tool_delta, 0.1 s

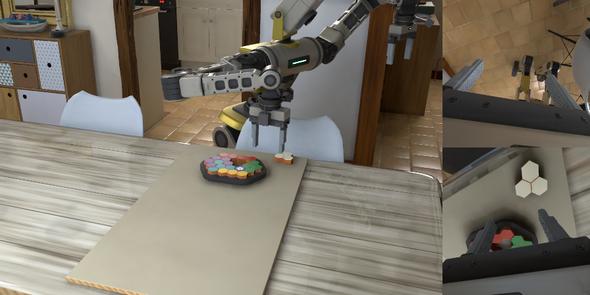R 137 568 1300, -1 100 -1, 86 0 -50, 75. L 636 397 1680, 0 100 0, -75 0 -66, 110. Base. Camera 645, 0 40 91, 100 1 0

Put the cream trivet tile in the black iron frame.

R527528505499501507500 L500500500
